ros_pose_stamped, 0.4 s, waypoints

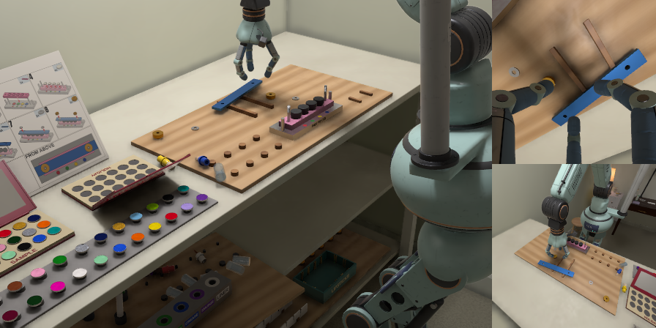R 541 -25 106, 1 0 -100, 91 40 1, 57, tips 0 -37 147, 32 18 146, -32 18 146. Base. Camera -527 1275 779, 56 -66 -50, -77 -64 -1
pose: {position: {x: 0.5412, y: -0.0249, z: 0.1063}, orientation: {x: 0.546, y: 0.838, z: 0.001, w: 0.004}}
gripper: {position: 0.0575}
thumb: {thumb_x: 0.0000, thumb_y: -0.0370, thumb_z: 0.1468}
index: {index_x: 0.0316, index_y: 0.0182, index_z: 0.1465}
middle: {middle_x: -0.0319, middle_y: 0.0182, middle_z: 0.1465}
base: {forward: 0.0000, left: 0.0000, turn_left: 0.000}

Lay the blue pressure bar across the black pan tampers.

pose: {position: {x: 0.6011, y: -0.0106, z: 0.0813}, orientation: {x: 0.651, y: 0.759, z: -0.001, w: 0.004}}
gripper: {position: 0.0576}
thumb: {thumb_x: 0.0000, thumb_y: -0.0371, thumb_z: 0.1467}
index: {index_x: 0.0318, index_y: 0.0182, index_z: 0.1464}
middle: {middle_x: -0.0320, middle_y: 0.0182, middle_z: 0.1464}
